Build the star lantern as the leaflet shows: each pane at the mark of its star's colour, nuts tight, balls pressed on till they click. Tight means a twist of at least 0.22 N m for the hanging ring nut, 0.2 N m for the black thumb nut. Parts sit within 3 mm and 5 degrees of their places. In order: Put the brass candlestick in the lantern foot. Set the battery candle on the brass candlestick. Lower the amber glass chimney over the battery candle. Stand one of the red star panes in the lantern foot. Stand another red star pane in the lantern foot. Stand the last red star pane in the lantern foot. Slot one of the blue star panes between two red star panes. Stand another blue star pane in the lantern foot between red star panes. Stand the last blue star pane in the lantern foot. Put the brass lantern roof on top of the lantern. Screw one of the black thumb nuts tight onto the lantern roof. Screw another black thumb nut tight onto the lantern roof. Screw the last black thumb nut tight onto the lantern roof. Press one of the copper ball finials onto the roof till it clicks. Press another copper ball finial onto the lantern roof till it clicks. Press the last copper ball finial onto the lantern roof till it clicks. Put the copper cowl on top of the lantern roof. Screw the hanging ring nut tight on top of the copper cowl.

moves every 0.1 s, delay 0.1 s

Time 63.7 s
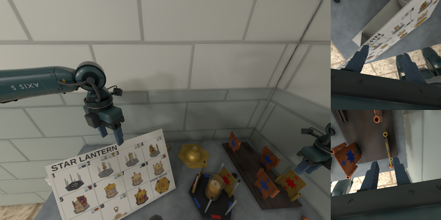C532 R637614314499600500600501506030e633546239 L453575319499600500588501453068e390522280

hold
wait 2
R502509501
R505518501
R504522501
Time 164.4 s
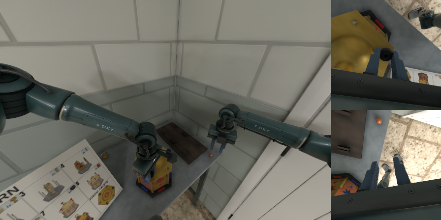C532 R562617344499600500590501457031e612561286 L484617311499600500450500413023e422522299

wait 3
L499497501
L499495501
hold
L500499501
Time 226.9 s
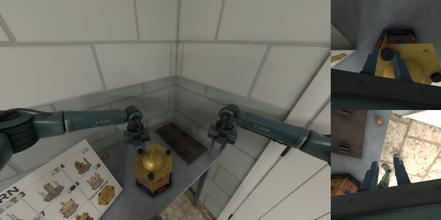C532 R562618344499600500590501457031e612561286 L467620342500600500595500532030e409547298

L500500500500443499500
L500500500500444499500
L500500500499443500500
L500500500499443500500
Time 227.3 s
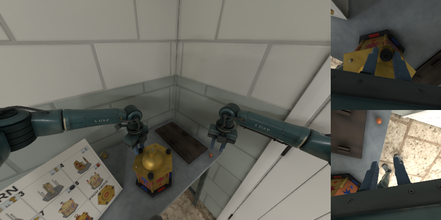C532 R562617344499600500590501457031e612560287 L467619342500600500539500592030e409545298

L501500500500443500500
L500500500500444500500
L500500500500443500500e500496501
L500500500500443500500
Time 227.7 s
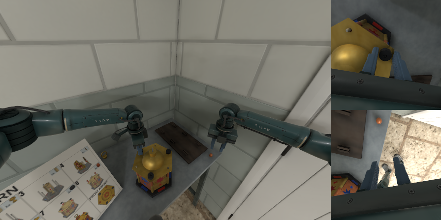C532 R562617344499600500590501457031e612561286 L467619342500600500456500590030e409545298

L500500500500444500500
L500501500499444500500
L500500500500443500500
L500500500500443500500e499497500
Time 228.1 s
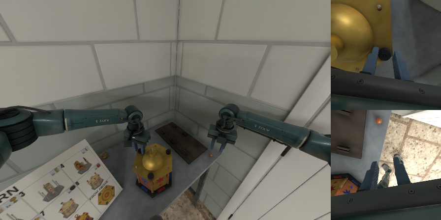C532 R562617344499600500590501457031e612561286 L467619342500600499403500526030e410545298

L500499500500444500500
L500500500500444500500
L500500500500443500500
Re500501500 L500500500499443500500e501497500
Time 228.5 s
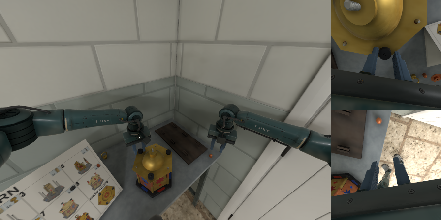C532 R562618344499600500590501457031e612561286 L467620342500600500417500445030e410545298

L500500500499443500500
L500500500500444500500
L500500500500447500500
L500500500500467500500
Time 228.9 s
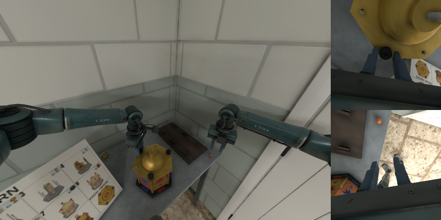C532 R562617344499600500590501457031e612561286 L467620342500600500486500401030e410544299

L500500500500488500500
hold
hold
L500500500500523500483
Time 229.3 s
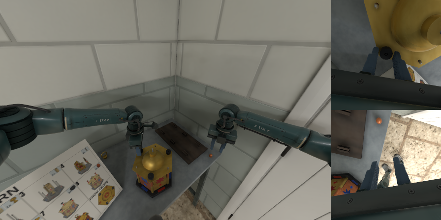C532 R562617344499600500590501457031e612561286 L467620342500600500506500400030e410544299

L500500500500545500500
L500500500500554500500
L500500499500554500500e499499499
L500500499500555500500
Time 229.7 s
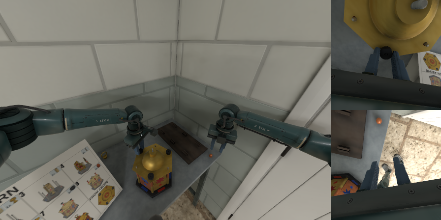C532 R562618344499600500590501457031e612561286 L467619342500600500446500416025e410544298

L500500498500555500500
L499500498500555500500
L499500498500554500500
L499500498500554500500
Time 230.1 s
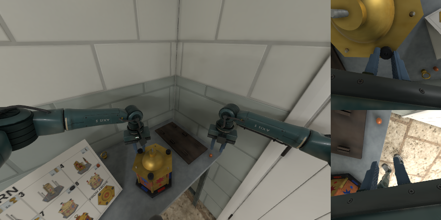C532 R562617344499600500590501457031e612561286 L467619342500600500402500482025e410545298

L498500498500555500500
L498500498500555501500e499498500
L497500498500555501500
L497500498500555501500
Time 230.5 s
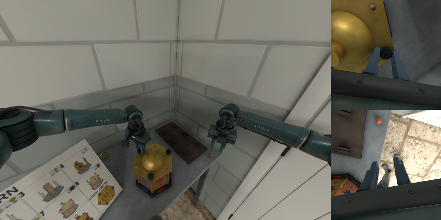C532 R562617344499600500590501457031e612561286 L467619342501600500420500560025e410545298

L496500498500554501500
L496500498500554501500
L496500499500554501500
L496500499500554501500
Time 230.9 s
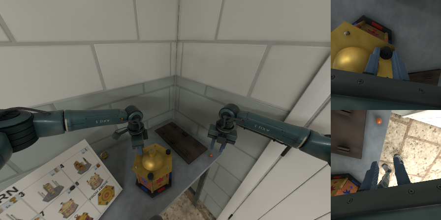C532 R562617344499600500590501457031e612561286 L468619342501600500489500599025e409546298

L496500500501552501500
L496500500501543501500e498497499
L497500500501533501500e500495500
L498500500500528501500
